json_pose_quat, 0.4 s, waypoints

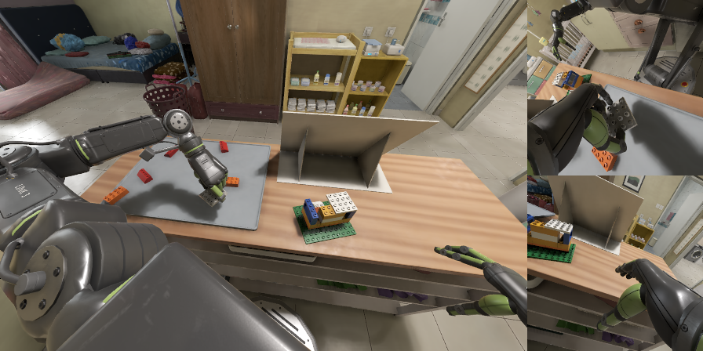R 390 -241 72, 15 39 -91, 91 31 29, 96, tips 15 -12 123, 21 106 124, 4 106 125, -13 107 122, -28 104 102. L 277 358 70, 1 1 -100, 14 99 1, 36, tips 15 -12 111, 15 -81 111, 6 -44 65, -10 -42 58, -22 -41 53. Base. Head 33 47. Camera 86 45 510, 57 38 -73, 55 -84 0
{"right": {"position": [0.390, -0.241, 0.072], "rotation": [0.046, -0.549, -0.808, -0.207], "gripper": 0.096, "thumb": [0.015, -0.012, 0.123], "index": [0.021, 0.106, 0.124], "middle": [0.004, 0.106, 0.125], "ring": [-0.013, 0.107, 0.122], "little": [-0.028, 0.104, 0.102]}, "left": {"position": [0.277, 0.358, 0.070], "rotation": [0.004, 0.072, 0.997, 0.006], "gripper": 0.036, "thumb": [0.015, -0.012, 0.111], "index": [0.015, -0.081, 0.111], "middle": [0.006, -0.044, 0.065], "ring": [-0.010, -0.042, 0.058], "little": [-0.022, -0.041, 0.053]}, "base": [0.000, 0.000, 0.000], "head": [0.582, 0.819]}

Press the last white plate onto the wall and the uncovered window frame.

{"right": {"position": [0.391, -0.241, 0.072]}, "left": {"position": [0.320, 0.254, 0.094], "rotation": [0.005, 0.190, 0.982, 0.002], "gripper": 0.021, "thumb": [0.016, -0.031, 0.107], "index": [0.018, -0.063, 0.106], "middle": [0.006, -0.045, 0.064], "ring": [-0.010, -0.043, 0.057], "little": [-0.022, -0.042, 0.052]}}
